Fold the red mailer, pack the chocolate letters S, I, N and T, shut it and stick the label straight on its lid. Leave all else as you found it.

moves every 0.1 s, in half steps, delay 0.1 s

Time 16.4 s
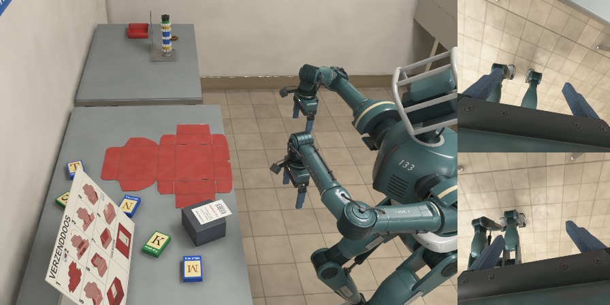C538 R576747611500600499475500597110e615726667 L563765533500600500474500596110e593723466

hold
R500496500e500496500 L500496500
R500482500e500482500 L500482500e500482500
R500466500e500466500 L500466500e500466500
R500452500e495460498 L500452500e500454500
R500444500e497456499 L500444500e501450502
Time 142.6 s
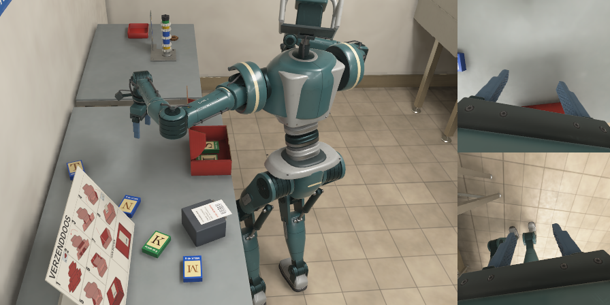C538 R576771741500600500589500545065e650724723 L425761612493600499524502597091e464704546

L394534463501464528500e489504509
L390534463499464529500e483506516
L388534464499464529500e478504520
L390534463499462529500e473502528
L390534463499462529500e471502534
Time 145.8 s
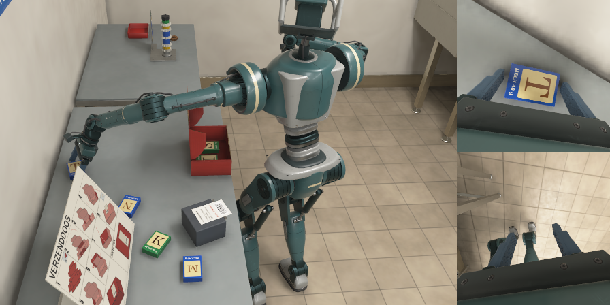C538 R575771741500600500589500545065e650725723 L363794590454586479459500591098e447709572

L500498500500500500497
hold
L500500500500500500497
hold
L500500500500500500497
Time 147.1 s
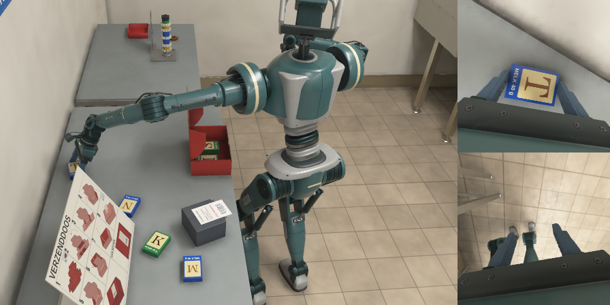C538 R575771741500600500589500545065e650725723 L363794590454586480459500591085e447709572

L503470501
L507458506500504500500
L517458515498510496500
L534464529497520493500
L553470545495532489500
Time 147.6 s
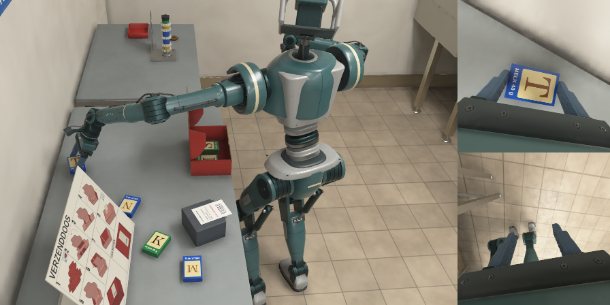C538 R575771741500600500589500545065e650725723 L365787591454587481462500592085e449707567

L570472560494542485500
Re499500498 L580470569493548483500e518498471
L584470574492550481500e514502475
L585470575492550481500
L587472575492550480500
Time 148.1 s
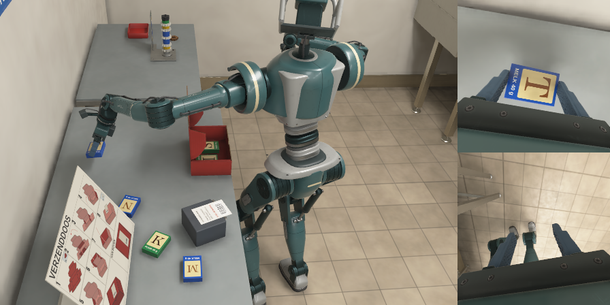C538 R575771741500600500589500545065e650725723 L383778607460591492499508600085e453706559

L588470577492552480500
L588470577494552479500
L588470577494552479500
L587470575492552481500
L588470577492552481500
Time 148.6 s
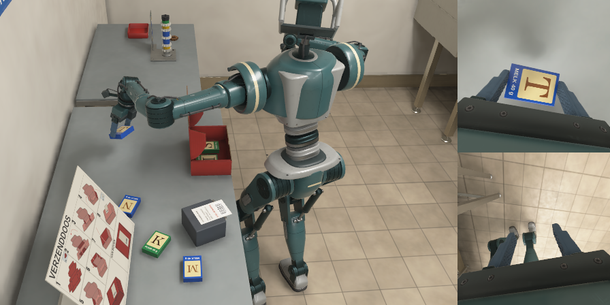C538 R575771741500600500589500545065e650725723 L405771626475597501545511589085e453705560

L588470577492550480500
L585470575492550480500
L580470569494548481500
L573472561495542483500
L554480547495530489500
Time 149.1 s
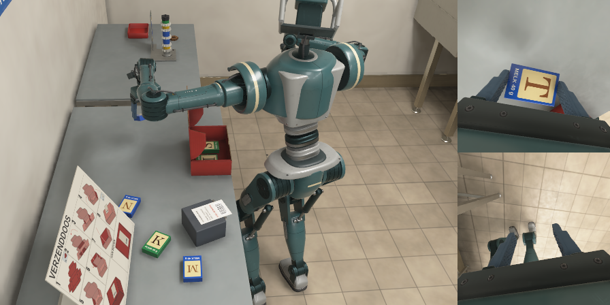C538 R575771741500600500589500545065e650725723 L427763645492600501581505559085e447705571

L532488530497520493500
L514496514
hold
L500500500
hold
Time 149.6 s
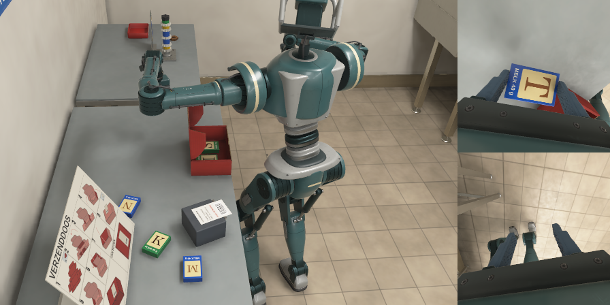C538 R575771741500600500589500545065e650725723 L435760652499600500589501545085e444705578

hold
B500499505
B500498515
B499496526
B499494536
B498492545
B499491554
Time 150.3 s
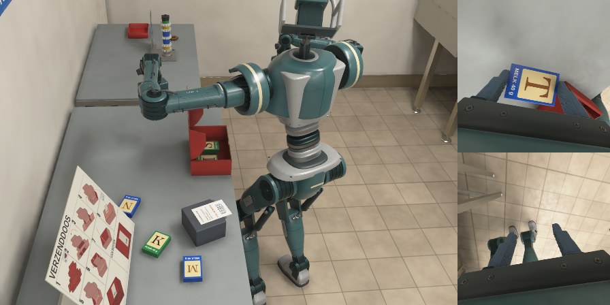C538 R569771741500600500586500551065e644725728 L434760643499600500586501551085e449705570

B499490563
B499489570
B498488574
B498487578
B498486581
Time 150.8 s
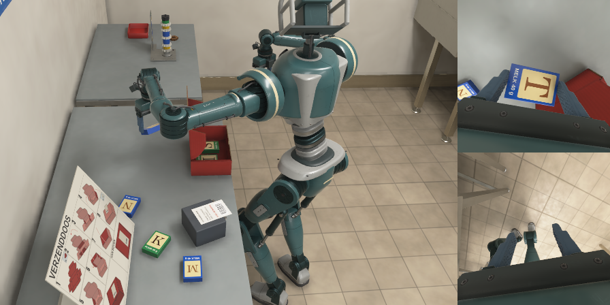C538 R545771739500600500572500569065e621725743 L437760612499600500572501569085e468705544

B498486583
B498486583
B498487582
B499487580
B499488574
